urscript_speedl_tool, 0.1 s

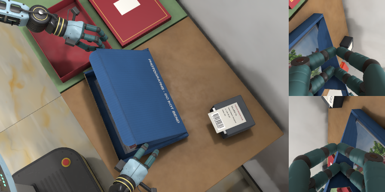R 27 1030 150, 50 48 72, -33 88 -35, 0, tips 18 -6 130, 19 7 130, -19 11 130, -19 -2 128. L -132 1030 516, 87 48 -13, 48 -88 1, 0, tips 19 6 130, 19 -7 130, -19 -10 130, -19 3 127. Base. Camera 1221, 1 95 30, 100 -1 0

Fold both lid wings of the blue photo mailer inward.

speedl(in_tool([-0.016, 0.085, -0.010, 0.09, -0.07, 0.05]), a=5) # right
rq_move(255) # right
set_thumb([0.000, 0.000, 0.000]) # right
set_index([0.000, 0.000, 0.000]) # right
set_middle([0.000, 0.000, 0.000]) # right
set_ring([0.000, 0.000, 0.000]) # right
speedl(in_tool([-0.015, -0.091, 0.000, 0.00, 0.00, 0.00]), a=5) # left
rq_move(255) # left
set_thumb([0.000, 0.000, 0.000]) # left
set_index([0.000, 0.000, 0.000]) # left
set_middle([0.000, 0.000, 0.000]) # left
set_ring([0.000, 0.000, 0.000]) # left
set_base([0.000, 0.000, 0.00])
